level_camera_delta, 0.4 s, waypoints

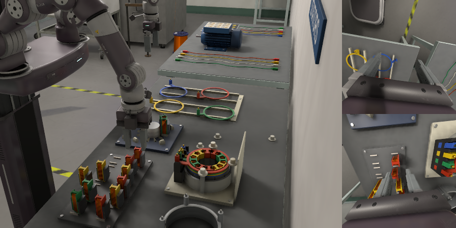R -110 588 941, 0 100 1, 98 0 -20, 38. L -93 498 1669, 0 100 0, 30 0 95, 94. Base. Camera 687, 0 46 89, 100 1 0

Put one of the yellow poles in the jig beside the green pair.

R472510426499506500500 L500500499500500500500 B500500500
